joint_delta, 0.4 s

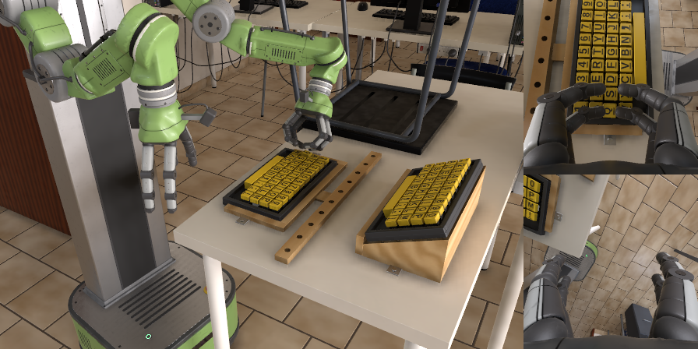R joints 1 -1 28 91 108 163 162, 479 -197 210, 1 2 -100, 57 -82 -1, 126, tips 18 -74 147, 18 74 147, -18 74 147, -18 -74 147. L joints 33 -12 41 51 70 -117 13, 413 264 56, 8 -56 -83, -99 -15 0, 14, tips 18 16 131, 18 -14 130, -18 -15 130, -18 14 130. Torso joints 805. Base. Camera 1092 -634 653, -58 63 -51, 75 66 -4

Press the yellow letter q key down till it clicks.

L499513489491494510491493t500497499i500502500m500503500r500497500 B500500500
